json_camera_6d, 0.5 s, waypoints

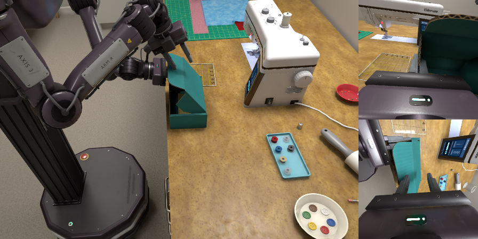R 7 -184 888, 44 60 67, 90 -35 -27, 46. L 22 -170 1030, 99 5 16, 7 71 -70, 2. Base. Camera 1484, -3 -69 -72
{"right": {"position": [0.007, -0.184, 0.888], "rotation": [-0.073, -0.720, 0.690, 0.895, -0.353, -0.273], "gripper": 0.046}, "left": {"position": [0.022, -0.170, 1.030], "rotation": [0.150, -0.701, -0.698, 0.073, 0.712, -0.699], "gripper": 0.002}, "base": [0.000, 0.000, 0.000]}

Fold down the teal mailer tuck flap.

{"right": {"position": [0.010, -0.154, 0.918], "rotation": [-0.074, -0.718, 0.692, 0.964, -0.230, -0.135], "gripper": 0.047}, "left": {"position": [0.024, -0.171, 1.029], "rotation": [0.162, -0.701, -0.695, 0.078, 0.711, -0.699], "gripper": 0.000}, "base": [0.000, 0.000, 0.000]}
